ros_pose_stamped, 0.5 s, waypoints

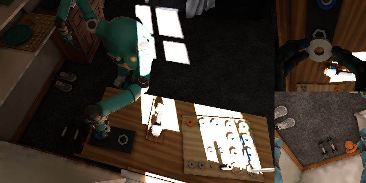R 226 -435 190, -1 -1 -100, 0 100 -1, 126, tips 0 -75 146, 12 74 147, -12 74 147. L 636 326 311, 0 1 -100, -88 -47 0, 37, tips 0 28 145, 12 -25 146, -12 -27 146. Base. Camera 712 640 1181, -37 -30 -88, -56 83 -4
right_pose: {position: {x: 0.2256, y: -0.4351, z: 0.1897}, orientation: {x: 0.000, y: -1.000, z: 0.005, w: 0.003}}
right_gripper: {position: 0.1261}
right_thumb: {thumb_x: 0.0000, thumb_y: -0.0749, thumb_z: 0.1456}
right_index: {index_x: 0.0115, index_y: 0.0737, index_z: 0.1467}
right_middle: {middle_x: -0.0115, middle_y: 0.0737, middle_z: 0.1467}
left_pose: {position: {x: 0.6360, y: 0.3265, z: 0.3109}, orientation: {x: -0.858, y: 0.513, z: 0.001, w: 0.003}}
left_gripper: {position: 0.0365}
left_thumb: {thumb_x: 0.0000, thumb_y: 0.0276, thumb_z: 0.1451}
left_index: {index_x: 0.0115, index_y: -0.0249, index_z: 0.1461}
left_middle: {middle_x: -0.0115, middle_y: -0.0272, middle_z: 0.1461}
base: {forward: 0.0000, left: 0.0000, turn_left: 0.000}

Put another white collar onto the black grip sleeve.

right_pose: {position: {x: 0.2249, y: -0.4348, z: 0.1899}, orientation: {x: 0.000, y: -1.000, z: 0.005, w: 0.002}}
right_index: {index_x: 0.0115, index_y: 0.0736, index_z: 0.1468}
right_middle: {middle_x: -0.0115, middle_y: 0.0736, middle_z: 0.1468}
left_pose: {position: {x: 0.6352, y: 0.3269, z: 0.3111}, orientation: {x: -0.858, y: 0.513, z: 0.001, w: 0.003}}
left_gripper: {position: 0.0213}
left_thumb: {thumb_x: 0.0000, thumb_y: 0.0179, thumb_z: 0.1428}
left_index: {index_x: 0.0115, index_y: -0.0170, index_z: 0.1441}
left_middle: {middle_x: -0.0115, middle_y: -0.0202, middle_z: 0.1443}
base: {forward: 0.0203, left: -0.0585, turn_left: 0.000}
